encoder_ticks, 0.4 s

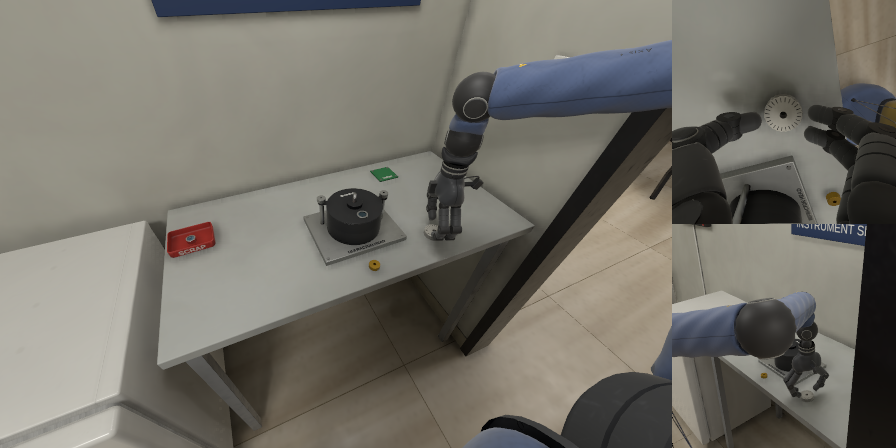R joints 128 61 -134 120 -73 10 -24, 622 -437 34, -1 -1 -100, -98 21 1, 55, tips 0 -39 164, 15 38 165, -15 38 165. Torso joints 587. Base. Head -13 43. Camera 136 -27 569, 71 -17 -68, -23 -97 0
3500,2739,522,3413,1212,2160,1773,55,0,-39,164,15,38,165,-15,38,165,587,0,0,2048,1895,2532

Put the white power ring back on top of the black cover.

3492,2740,521,3410,1216,2155,1771,55,0,-39,163,15,39,166,-15,38,166,587,0,0,2048,1895,2532
